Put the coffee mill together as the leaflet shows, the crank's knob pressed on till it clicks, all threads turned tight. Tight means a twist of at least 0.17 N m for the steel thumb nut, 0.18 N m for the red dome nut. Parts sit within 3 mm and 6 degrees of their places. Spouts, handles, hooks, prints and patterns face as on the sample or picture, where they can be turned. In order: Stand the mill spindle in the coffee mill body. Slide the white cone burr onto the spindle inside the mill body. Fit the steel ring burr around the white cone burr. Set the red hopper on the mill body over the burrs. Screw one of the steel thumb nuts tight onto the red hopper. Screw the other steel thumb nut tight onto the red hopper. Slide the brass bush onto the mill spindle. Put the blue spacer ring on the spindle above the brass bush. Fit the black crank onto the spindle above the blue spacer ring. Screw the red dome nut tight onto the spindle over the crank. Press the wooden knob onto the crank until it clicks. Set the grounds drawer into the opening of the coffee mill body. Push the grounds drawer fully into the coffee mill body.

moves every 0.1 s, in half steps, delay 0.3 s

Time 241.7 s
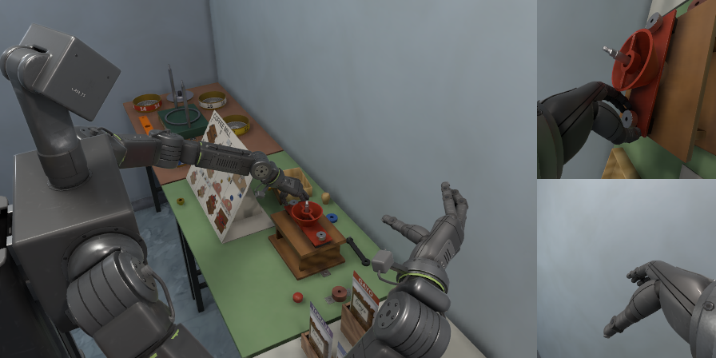C535 R551612385484506598590459518080t513490603i518589604m503590605r489590602l476588586e489675324 L511733543505595529401501515036t513485604i519437605m505436605r492466555l482467549e422660515

L495494504
L495492504
hold
Li500501500
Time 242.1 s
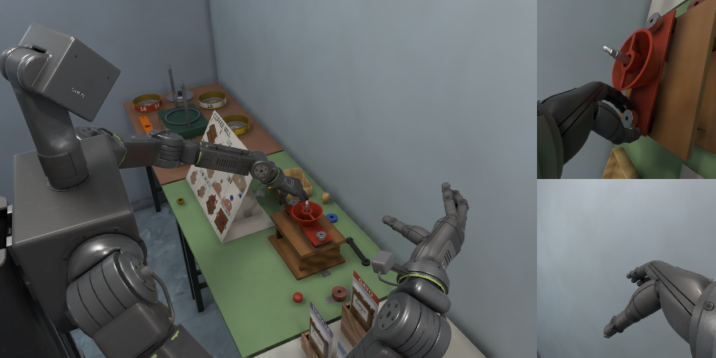C535 R551612384484506598590459518080t513490603i518589604m503590605r489590602l476588586e489675324 L510733543505595530401501516036t513485604i520436606m505436605r492466555l482467549e421660515

hold
hold
hold
L500498497502490499500t499503501i499497500m500497500
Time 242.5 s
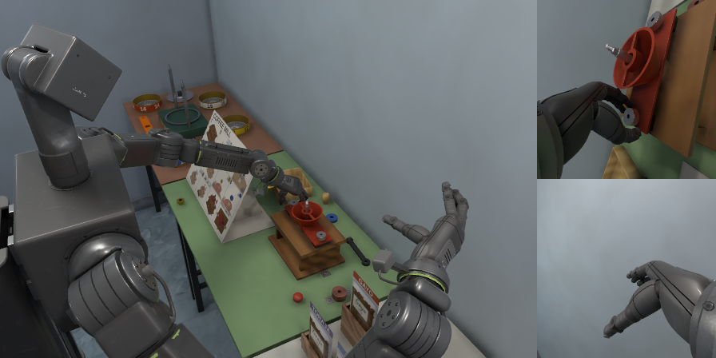C535 R551612385484506598590459518080t513490603i518589604m503590605r489590602l476588586e489675324 L510733544505595530401500515037t513485604i520435605m505436605r492466555l482467549e421659516

L500498497500480500500t499509501i499492500m500491500
L500500497499470498500t500514500i500486500m500486500
L500500497499466498500t500514500i500486500m500486500
L500500497500462500500
